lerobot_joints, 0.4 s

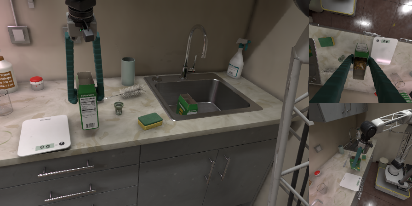R joints -45 6 93 -13 68 45, 638 457 1072, 31 2 -95, -6 100 0, 66. Torso joints 178. Camera -115 461 1471, 81 -30 -50, -31 -95 8
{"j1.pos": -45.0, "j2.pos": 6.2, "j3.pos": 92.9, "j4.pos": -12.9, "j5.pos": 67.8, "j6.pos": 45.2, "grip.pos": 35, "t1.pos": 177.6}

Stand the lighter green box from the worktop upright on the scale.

{"j1.pos": -49.6, "j2.pos": 11.4, "j3.pos": 85.3, "j4.pos": -13.2, "j5.pos": 70.9, "j6.pos": 48.4, "grip.pos": 31, "t1.pos": 178.0}
